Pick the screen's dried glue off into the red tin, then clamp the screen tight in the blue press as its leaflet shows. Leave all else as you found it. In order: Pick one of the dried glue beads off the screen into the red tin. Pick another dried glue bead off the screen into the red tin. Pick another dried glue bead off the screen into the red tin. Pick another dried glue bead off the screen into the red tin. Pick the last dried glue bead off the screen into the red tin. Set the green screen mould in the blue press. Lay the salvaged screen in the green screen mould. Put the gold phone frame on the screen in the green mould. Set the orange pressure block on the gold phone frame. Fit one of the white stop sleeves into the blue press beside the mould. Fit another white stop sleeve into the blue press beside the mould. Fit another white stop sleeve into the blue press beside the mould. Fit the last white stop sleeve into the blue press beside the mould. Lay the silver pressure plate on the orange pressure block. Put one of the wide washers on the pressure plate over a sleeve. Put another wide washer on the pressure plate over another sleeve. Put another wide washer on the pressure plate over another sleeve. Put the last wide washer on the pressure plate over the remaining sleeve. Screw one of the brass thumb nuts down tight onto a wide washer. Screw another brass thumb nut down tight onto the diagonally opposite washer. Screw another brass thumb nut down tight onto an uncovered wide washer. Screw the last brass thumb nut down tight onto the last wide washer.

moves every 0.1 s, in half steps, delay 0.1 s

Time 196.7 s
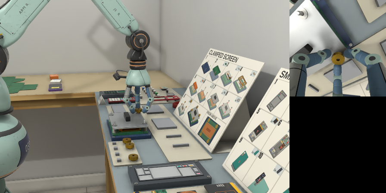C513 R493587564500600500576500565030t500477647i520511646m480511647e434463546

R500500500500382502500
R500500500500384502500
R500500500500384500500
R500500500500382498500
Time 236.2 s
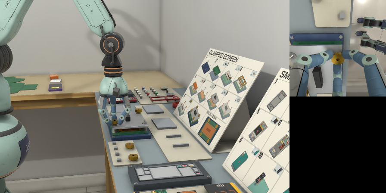C513 R473587529499600500409500542020t500481646i516509646m484508646e423453531

R500500500500618498500t500511495i486492492m514493492
R498500500500618498500t500512494i484492491m516492491
R498500500500620500500t500513494i483491491
R500500500500620500500
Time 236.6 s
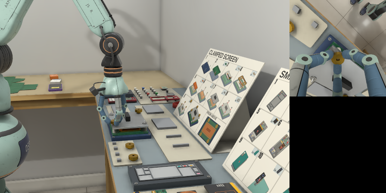C513 R473587529500600500472500596020t500482646i516509646m484508646e423453531

R500498500500620500500i484491491
R500498502500620500500
R500500502500620500500
R500500500500618500500
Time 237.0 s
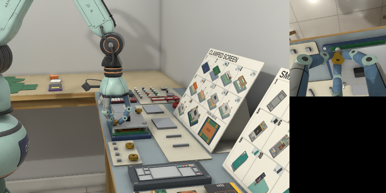C513 R473587529499600500558501582020t500482646i515509646m484508646e423453531

R500498500500618500500
R500498502500618500500
R500500502498620498500
R500500500498618498500
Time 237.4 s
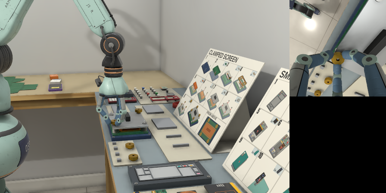C513 R473587529499600500600501507020t500482646i515509646m484508646e423453531

R500498500500620498500
R500498500500620500500
R500500500500620500500
R500500500500620498500i484492492m517493492
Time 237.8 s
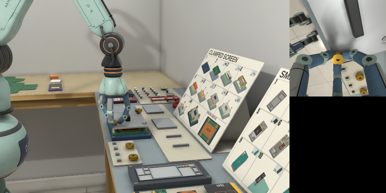C513 R473587529499600500569500428020t500482646i516509646m484508646e423453531

R500498500500618498500
R500498500500618500500
R500500500500618500500
R500500500498618500500i483491491m516492491
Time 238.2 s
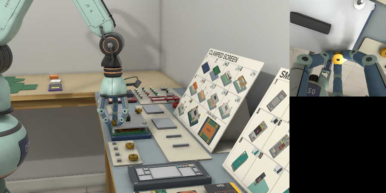C513 R473587529499600500488500401020t500482646i516509647m485509646e423453531

R500500500498620500500
R500500498500618500500
R500500498500610498500
R500500500500570500500
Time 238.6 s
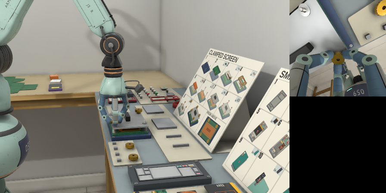C513 R473587529499600500416499446020t500482646i516509647m484508646e423453531

R500498500500524500500
Rt500511495i486494493m514495493
Rt500509496i488495494m512496494
Rt500507497i491496496m509497496
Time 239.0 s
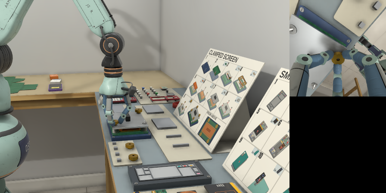C513 R473587529500600500403500475020t500482646i516510647m484509646e423453531

R498500498500496500500t500502499i497498499m503498499
R498500500500484500500t500499500i501500500m499500500
R498500500500446500500t500497500i503501500m498501500
R500500500500406500500t500496500i503502500m497502500
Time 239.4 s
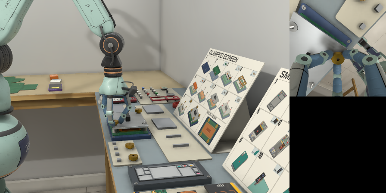C513 R473587529500600500406500466023t500480646i517510647m483508647e423453531

R500500500500386500500t500497500
R500500500500382502500t500499500
R500500500500382502500i501500500m499501500
R500500500500382500500t500499500
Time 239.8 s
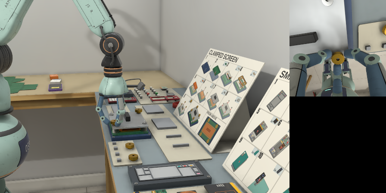C513 R473587529499600500463499407029t500477646i519512647m480510647e423453531

R500500500502382500500t500499500m500501500
R500500500500382500500
R502500498500382500500m500501500
R500500500500384502500
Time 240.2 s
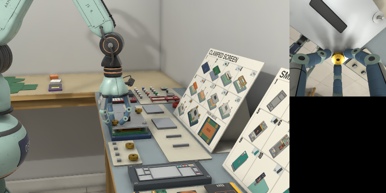C513 R473587529500600500548500412030t500477646i520512647m480511647e423453531

R500502500500384502500
R500502500500382500500
R500500500500382500500
R500500500500384502500
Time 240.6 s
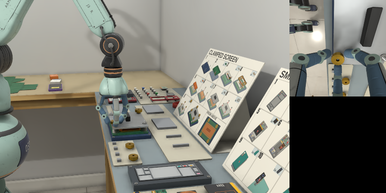C513 R473587529500600499598500481030t500477646i520512647m480512647e423453531

R500500500500382502500
R500500500500382502500
R500500500500382500500
R500500500502382500500
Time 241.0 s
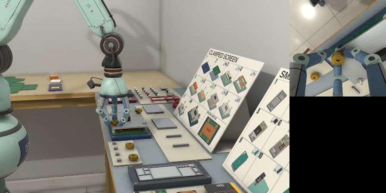C513 R473587529499600499577501563030t500477646i520512647m480512647e423453531

R500500500500384502500
R500500500500382502500
R500500500500380500500
R500500500500382500500
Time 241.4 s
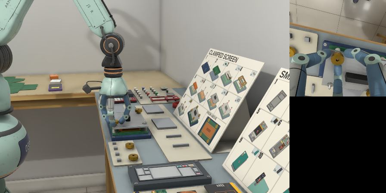C513 R473587529499600499501501600030t500477646i520512647m480512647e423453531

R500500500500384500500
R500502500500382500500t500505500i495497500m505497500
R500500500500382500500
R500500500500390502500t500505500i495497500m505497500
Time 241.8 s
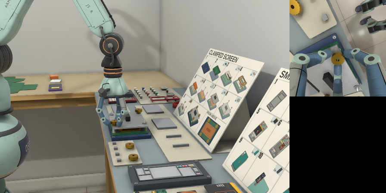C513 R473587529500600500424500565026t500479647i518511647m482511647e423453531

R500500500500430502500t500499500m501499500
R500500500500476500500t500506497i491494495m511496495
Rt500513493i483489489m519491489
Rt500519490i477486484m525487484
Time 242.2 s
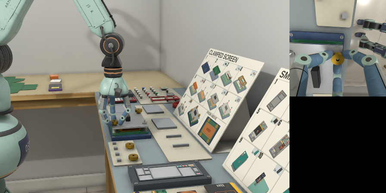C513 R473587529499600500404500528021t500481646i516510647m483508647e423453531

R500500500500508500500t500517491m524488485
R500498500500548500500t500516492m523489486
R500498500500592500500
R500498500500614498500
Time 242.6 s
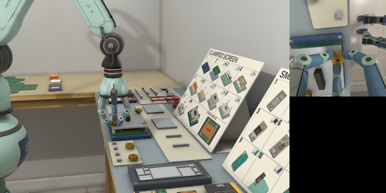C513 R473588529499600500414500551019t500482645i515509646m484507646e424453531

R500498500500618498500
R500498500500620500500
R500498498500618500500
R498498500500620500500
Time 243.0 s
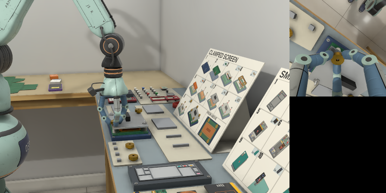C513 R473588529499600500484500599019t500482645i515509646m484507646e424453531

R498498500500620500500
R498498500500618500500
R498498500500618500500
R498498500500618500500
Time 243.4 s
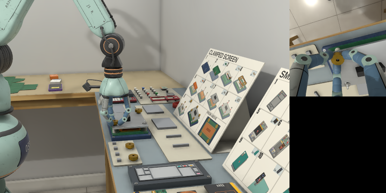C513 R473588529499600500566501575019t500482645i515509646m484507646e424453531

R498498500500618500500
R498498500500620500500
R500498502498620500500
R500498502498618500500
